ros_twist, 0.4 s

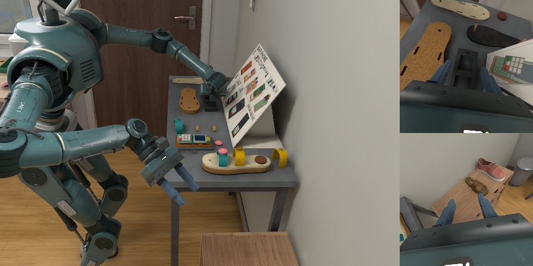R 446 -458 145, 67 -47 -57, -57 -82 0, 53. L 569 287 46, -4 73 -68, 100 5 0, 68. Base. Camera 417 -1098 749, 7 83 -55, 100 -5 5

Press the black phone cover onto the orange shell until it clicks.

right_twist: {linear: {x: 0.000, y: 0.000, z: 0.000}, angular: {x: 0.00, y: 0.00, z: 0.00}}
right_gripper: {position: 0.053}
left_twist: {linear: {x: -0.004, y: 0.001, z: -0.015}, angular: {x: 0.00, y: 0.00, z: 0.00}}
left_gripper: {position: 0.068}
cmd_vel: {linear: {x: 0.000, y: 0.000}, angular: {z: 0.000}}
